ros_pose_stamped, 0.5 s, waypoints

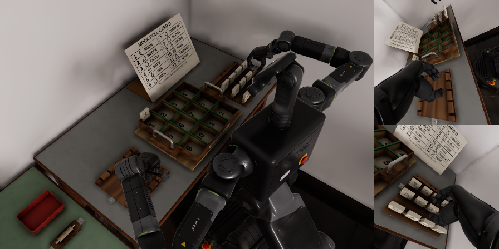R 412 -415 154, 1 0 -100, 98 20 1, 27, tips 15 26 124, 23 68 125, 7 68 125, -10 41 66, -22 39 59. L 254 347 165, 1 0 -100, -54 84 0, 30, tips 15 -25 124, 24 -70 125, 7 -69 125, -10 -41 66, -22 -39 60. Base. Camera -261 634 1150, 48 -42 -77, -66 -75 1
right_pose: {position: {x: 0.4118, y: -0.4150, z: 0.1537}, orientation: {x: 0.634, y: 0.773, z: 0.002, w: 0.002}}
right_gripper: {position: 0.0274}
right_thumb: {thumb_x: 0.0152, thumb_y: 0.0256, thumb_z: 0.1243}
right_index: {index_x: 0.0233, index_y: 0.0681, index_z: 0.1253}
right_middle: {middle_x: 0.0067, middle_y: 0.0679, middle_z: 0.1248}
right_ring: {ring_x: -0.0100, ring_y: 0.0407, ring_z: 0.0662}
right_little: {little_x: -0.0216, little_y: 0.0394, little_z: 0.0590}
left_pose: {position: {x: 0.2545, y: 0.3466, z: 0.1654}, orientation: {x: -0.282, y: 0.959, z: -0.001, w: 0.003}}
left_gripper: {position: 0.0298}
left_thumb: {thumb_x: 0.0148, thumb_y: -0.0246, thumb_z: 0.1242}
left_index: {index_x: 0.0238, index_y: -0.0696, index_z: 0.1251}
left_middle: {middle_x: 0.0065, middle_y: -0.0693, middle_z: 0.1252}
left_ring: {ring_x: -0.0100, ring_y: -0.0405, ring_z: 0.0661}
left_little: {little_x: -0.0216, little_y: -0.0393, little_z: 0.0596}
base: {forward: 0.0000, left: 0.0000, turn_left: 0.000}

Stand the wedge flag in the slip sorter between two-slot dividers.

right_pose: {position: {x: 0.3981, y: -0.4615, z: 0.0910}, orientation: {x: 0.634, y: 0.773, z: 0.000, w: 0.002}}
right_gripper: {position: 0.0276}
right_thumb: {thumb_x: 0.0154, thumb_y: 0.0253, thumb_z: 0.1245}
right_middle: {middle_x: 0.0067, middle_y: 0.0680, middle_z: 0.1248}
right_ring: {ring_x: -0.0100, ring_y: 0.0407, ring_z: 0.0664}
right_little: {little_x: -0.0213, little_y: 0.0393, little_z: 0.0584}
left_pose: {position: {x: 0.2546, y: 0.3466, z: 0.1654}, orientation: {x: -0.282, y: 0.959, z: -0.001, w: 0.003}}
left_gripper: {position: 0.0302}
left_thumb: {thumb_x: 0.0149, thumb_y: -0.0238, thumb_z: 0.1243}
left_index: {index_x: 0.0238, index_y: -0.0697, index_z: 0.1251}
left_middle: {middle_x: 0.0065, middle_y: -0.0694, middle_z: 0.1251}
left_ring: {ring_x: -0.0101, ring_y: -0.0400, ring_z: 0.0654}
left_little: {little_x: -0.0214, little_y: -0.0394, little_z: 0.0597}
base: {forward: -0.0001, left: -0.0002, turn_left: 0.000}
